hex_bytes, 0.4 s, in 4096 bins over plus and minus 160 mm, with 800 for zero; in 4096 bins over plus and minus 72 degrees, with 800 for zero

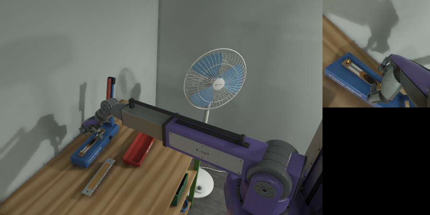R -305 776 880, 0 100 0, -94 0 35, 22, tips 17 20 106, 16 76 106, 6 36 87, -9 32 78, -19 33 70. Base. Camera 860, 2 56 83, 100 -4 0

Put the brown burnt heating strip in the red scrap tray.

8037FB848800800800D7A80381D7FC8027D67FD80080C8007FE7F880D807805813800800800
